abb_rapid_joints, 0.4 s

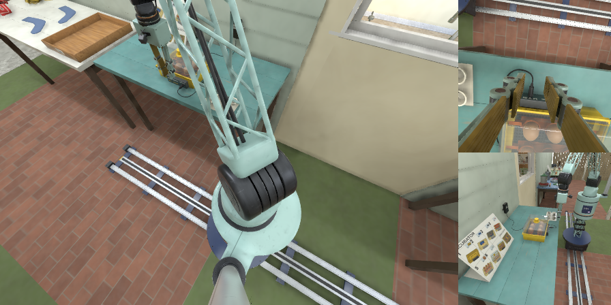R joints 30 38 103 -1 38 60, 698 -389 161, 1 -2 -100, 100 0 1, 37. Torso joints 164. Base. Camera 12 153 736, 24 -43 -87, -87 -50 0
MoveAbsJ [30.0,38.1,102.9,-0.7,38.0,60.4], vmax, fine, tool0;
g_MoveTo 36.9;
Set_torso [163.8];
Set_base [0.0,0.0,0.0];

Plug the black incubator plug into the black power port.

MoveAbsJ [29.9,38.2,102.2,-0.3,39.6,60.3], vmax, fine, tool0;
g_MoveTo 90.4;
Set_base [0.0,0.1,0.0];
